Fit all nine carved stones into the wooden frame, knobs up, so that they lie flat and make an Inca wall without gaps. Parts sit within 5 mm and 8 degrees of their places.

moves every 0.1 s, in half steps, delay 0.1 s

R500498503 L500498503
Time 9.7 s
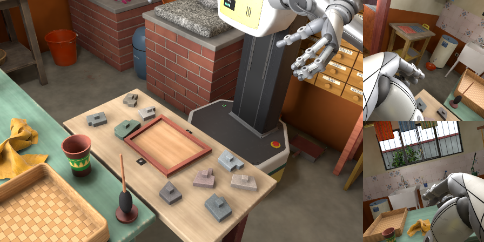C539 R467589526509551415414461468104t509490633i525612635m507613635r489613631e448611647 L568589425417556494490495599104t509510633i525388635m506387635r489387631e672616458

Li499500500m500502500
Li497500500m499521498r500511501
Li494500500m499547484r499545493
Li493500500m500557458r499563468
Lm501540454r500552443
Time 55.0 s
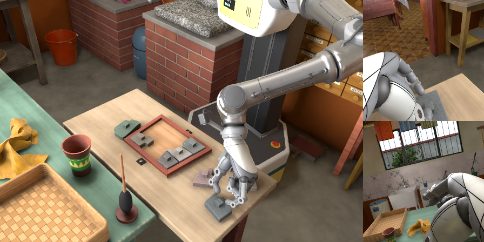C539 R467589526509552415414461468104t509490633i525612635m507613635r489613631e448611647 L531663376464590473440500580012t516470622i518428623m507453580r489457571e610579422

L496516496500498500500t501495500i501505500
L497510500
L500504503500500500500t501495500i500505500
L501500501t500498500i500505500
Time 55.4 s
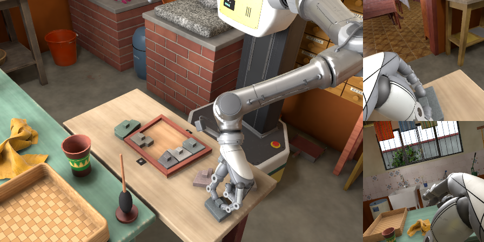C539 R467589526509552415414461468104t509490633i525612635m507613635r489613631e448611647 L530666375465590473440500580006t517465622i519432624m507453580r489457571e608581422

Lt500501500i500502500
Lt501495499i501505498m500500499r500500499
Lt501489496i502509495m500500497r500500497
Lt501484494i502513493m500500496
Lt501486495r500500497
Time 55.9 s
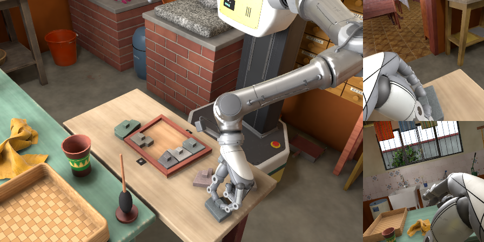C539 R467589526509552415414461468104t509490633i525612635m507613635r489613631e448611647 L530666375465590473440500580003t517463622i519435623m507453577r489457569e608581422

Lt501486495i502513494m500500497r500500497
Lt501486495m500500497r500500497
Lt501486495m500500497r500500497
Lt501486495m500500497r500499497
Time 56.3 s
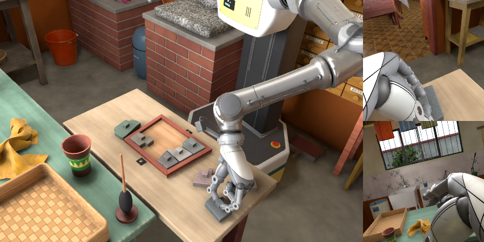C539 R467589526509552415414461468104t509490633i525612635m507613635r489613631e448611647 L530666375465590473440500580002t517463622i519435623m507453574r489457565e608581422

L501494501t501486495m500500497r500499497
Lt501486495m500500497r500499497
Lt501486495m500499497r500499498
Lt501486495r500499499
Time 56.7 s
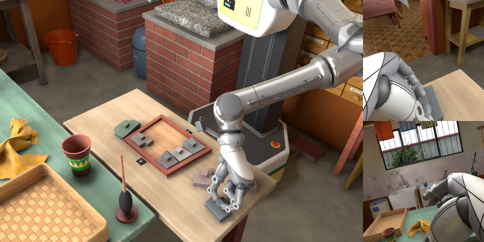C539 R467589526509552415414461468104t509490633i525612635m507613635r489613631e448611647 L530666375465590474440500580002t517463622i519435623m507453570r489455561e608581422

Lt501486495m500499498r500498499
L502482504t501486495m500499499
L502458504t501486495
L497442509500492500500t501486495
L492440517500482500500t501486495
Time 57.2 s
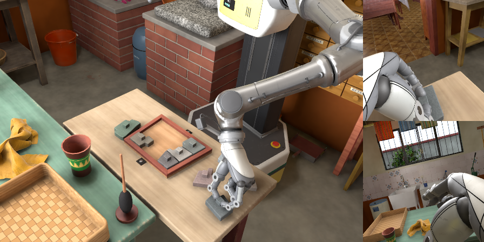C539 R467589526509552415414461467104t509490633i525612635m507613635r489613631e448611647 L530663375465590473440500580003t517463622i519435623m507452568r489453560e609580422

L488456524500472500500t501486495
L485472530500464500500t501486495e445498497
L482488533500460500500t501486495e433510497
L481494534500460500500t501486495
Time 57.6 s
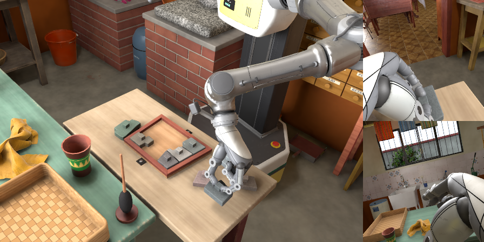C539 R467589526509552415414461468104t509490633i525612635m507613635r489613631e448610647 L528654379469590468427499568003t517463622i519435623m507451568r489453560e604577422

L484498534501460499500t501486495
L484498532500462497500t501486495
L482498533499462499500t501486495
L482498533500460500500t501486495
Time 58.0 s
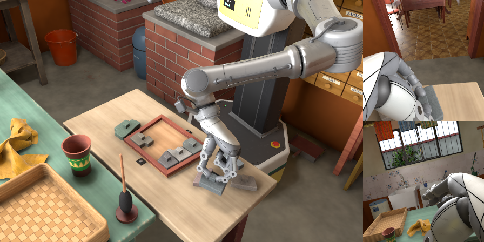C539 R467589526509552415414461468104t509490633i525612635m507613635r489613631e448610647 L525653386481590460409500542003t517463622i519435623m507451568r489453560e589581423

L482498533500460500500t501486495e435506510
L484498532500460500500t501486495e432498513
L484496532500462500500t501486495e437500514
L484496532500462500500t501486495e438500516
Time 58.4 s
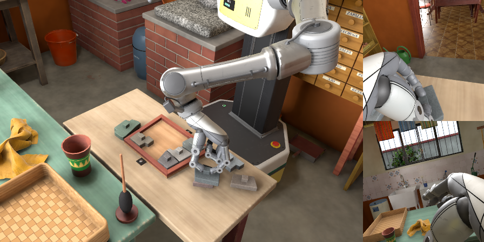C539 R466589526509552415414461468104t509490633i525612635m507613635r489613631e448610647 L522654392493590456401500515003t517463622i518435623m507451568r489453560e577582425

L484496532500462500500t500486494e440496517
L485496530500460500500t500486494e444500518
L484496532500460500500t500486494e445500520
L485498530500462500500t500486495e448506520
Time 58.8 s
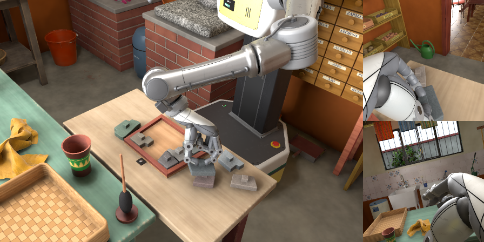C539 R466589526509551415414461468104t509490633i525612635m507613635r489613631e448610648 L519653398506590456401500487003t518463622i518435623m507451568r489453560e566581428

L482498530500462500500t500486495e452506521
L484496529501462501500t500486495e454506520
L484494529500462500500t500486495e457500522
L485496530500462500500t500486494e460504522
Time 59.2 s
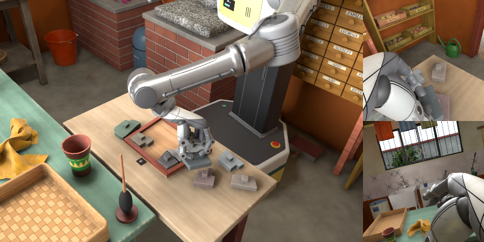C539 R466589526509551415414461468104t509490633i525612635m507613635r489613631e448611647 L516654404516590459407500463003t518463622i518435623m507451568r489453560e560582431

L485498530500462500500t500486494e462508522
L485500530501462501500t500486494e468516519
L484498529500462500500t500486495e469514521
L484496529499462501500t500486495e469510518
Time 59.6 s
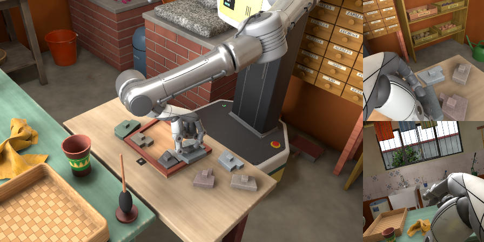C539 R466589526509551415414462468104t509490633i525612635m507613635r489613631e448611647 L513654411528590466422500437003t518463622i518435623m507451568r489453560e551584436

L485494527499460501500t500486495e471510516
L487496529501460501500t500486494e476512516
L488498530501462501500t500486494e481516512
L487498529500462500500t500486494e486520512
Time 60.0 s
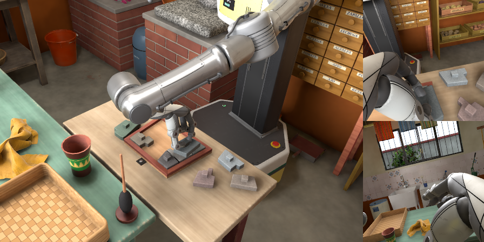C539 R466589526509551415414461468104t509490633i525612635m507613635r489613631e448610648 L509653417536590475443499418003t518463622i518435623m507451568r489453560e548585438

L487498529500462500500t500486495e489518509
L487498529500462500500t500486495e496518507
L487496529500462500500t500486495e499514504
L487496529500460500500t500486494
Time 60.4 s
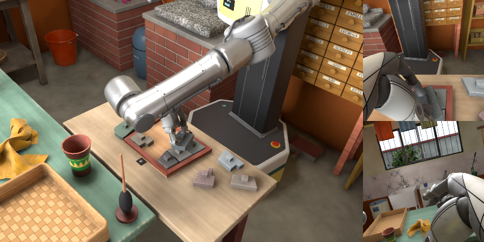C539 R466589526509551415414462468104t509490633i525612635m507613635r489613631e448610647 L506653423542589485468499405003t518463622i518435623m507451568r489453560e547587439

L487496529500460503500t500486494
L488498530500462503500t500486494
L489498529501462501500t500486495
L487498529500462500500t500486495
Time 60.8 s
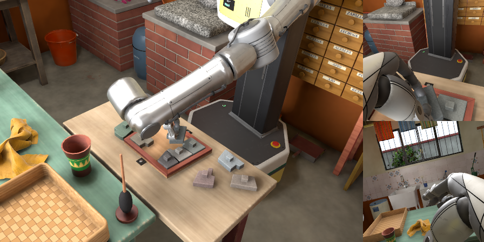C539 R466589526509551415414461468104t509490633i525612635m507613635r489613631e448610647 L503653428544590495492499400003t518463622i518435623m507451568r489453560e550588437

L488498527500460500500t500486495
L489498529499460501500t500486494
L489496529500460503500t500486494
L488496530501462501500t500486494
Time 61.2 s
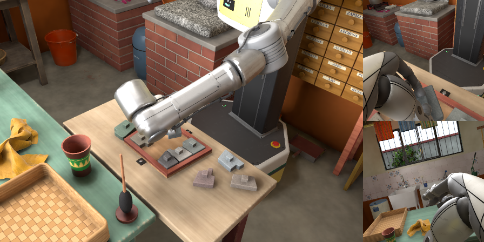C539 R466589526509551415414462468104t509490633i525612635m507613635r489613631e448611647 L500654434544589507519498402003t518463622i518435623m507451568r489453560e556589434

L488498527501462501500t500486495
L487498529500460503500t500486495
L487498529500460503500t500486495
L489496529500460500500t500486494e543510486
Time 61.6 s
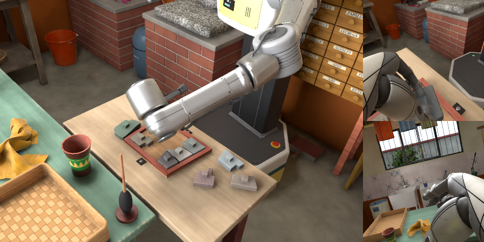C539 R466589526509551415414461468104t509490633i525612635m507613635r489613631e448611647 L497654442539590521549499413003t518463622i518435623m507451568r489453560e567589429

L489500526500462500500t500486494e536512488
L489512526500466503500t499486494e537512491
L492522520500474503500t499486494
L498530514501484501500t499486495
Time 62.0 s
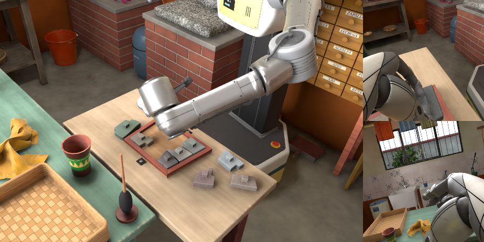C539 R467589526509551415414461467104t509490633i525612635m507613635r489613631e448610648 L494655447533590530569499428003t518463622i518435623m507451568r489453560e574591427

L499526507500492500500t499486495
L502514504499496501500t499486494
Lt499486494
Lt499486494
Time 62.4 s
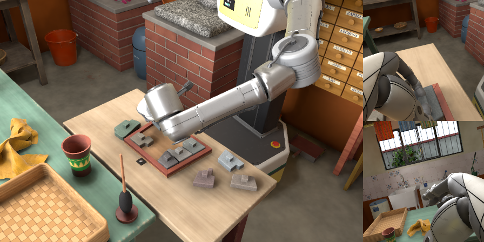C539 R466589526509551415414462468104t509490633i525612635m507613635r489613631e448610648 L493660448531590532573499432003t518463622i518435623m507451568r489453560e575593426

Lt499486494
L499500501499500499500t499486494
L499504501496502496500t499486494
L500506503494502494500t499486495
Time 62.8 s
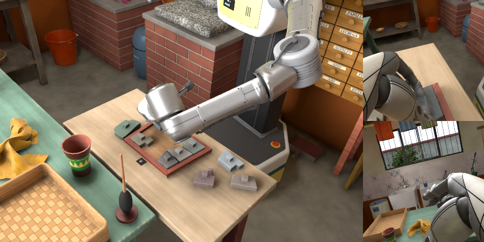C539 R467589526509551415414461468104t509490633i525612635m507613635r489613631e448610648 L493660448532590531573498432003t518463622i518435623m507451568r489453560e574593427

L500506503t499486495
L502506504t499486494
L502506507t499486494
L502506507t499486494
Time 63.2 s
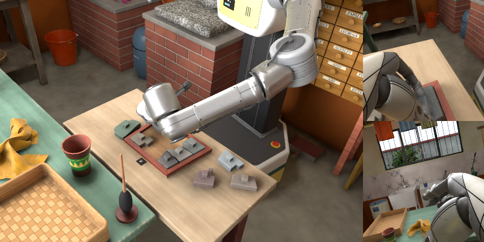C539 R466589526509551415414461468104t509490633i525612635m507613635r489613631e448610648 L493662449534590529573495431003t518463622i518435623m507451568r489453560e573593427

L500506506t499486494
L502506504t499486494
Lt499486494
Lt499486494
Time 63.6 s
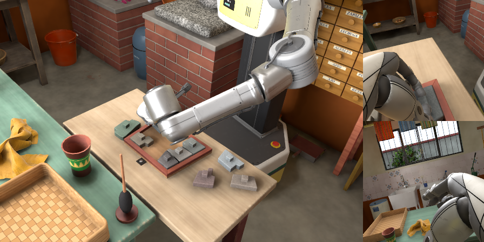C539 R467589526509551415414461468104t509490633i525612635m507613635r489613631e448610648 L493664449534590529573495432003t517463622i519435623m507451568r489453560e573594427

Lt499486494
Lt499485494
L501500501t499490497i501508497
Lt500498499i501502499
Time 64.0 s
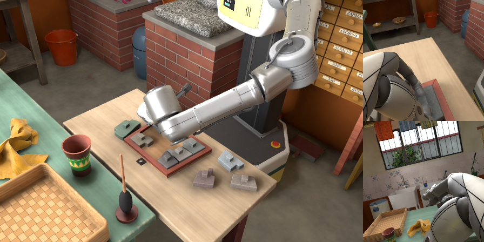C539 R467589526509551415414461468104t509490633i525612635m507613635r489613631e448610648 L493664450534590529573495432003t517463622i519435623m507451568r489453560e573594427

L500498500t500501500i500499500
hold
L501496501i500499500
L501494501t500500499i500499500
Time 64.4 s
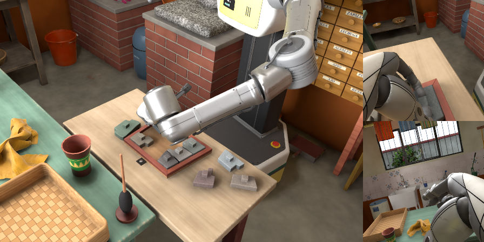C539 R466589526509551415414461468104t509490633i525612635m507613635r489613631e448610648 L493664449534590529573495431006t517465622i519434623m507451568r489453560e573594427

L501490501t499503500i499496500
L501486501t499504500
L501484501m500501502r500501502
L501488501i500499500m500501506r500501505
